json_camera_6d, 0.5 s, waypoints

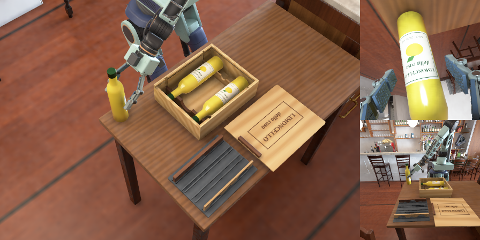R -210 -82 1431, -54 79 29, 69 62 -38, 90. Base. Camera 1287, 1 -53 -85
{"arm": {"position": [-0.210, -0.082, 1.431], "rotation": [0.482, 0.006, 0.876, 0.688, 0.616, -0.383], "gripper": 0.090}, "base": [0.000, 0.000, 0.000]}

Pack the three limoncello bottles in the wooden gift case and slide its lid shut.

{"arm": {"position": [-0.210, -0.082, 1.431], "rotation": [0.482, 0.006, 0.876, 0.689, 0.616, -0.383], "gripper": 0.049}, "base": [0.000, 0.000, 0.000]}
